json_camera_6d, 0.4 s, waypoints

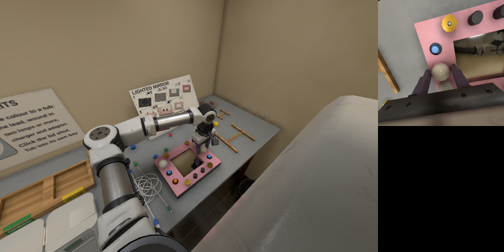R 71 118 670, 0 76 65, -78 41 -47, 50. Base. Head -38 40. Camera 575, 0 -76 -65
{"arm": {"position": [0.071, 0.118, 0.670], "rotation": [0.622, 0.510, -0.594, -0.783, 0.409, -0.468], "gripper": 0.050}, "base": [0.000, 0.000, 0.000], "head": [-0.665, 0.706]}

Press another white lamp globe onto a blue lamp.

{"arm": {"position": [0.071, 0.086, 0.642], "rotation": [0.622, 0.510, -0.595, -0.783, 0.409, -0.468], "gripper": 0.050}, "base": [0.000, 0.000, 0.000], "head": [-0.665, 0.706]}
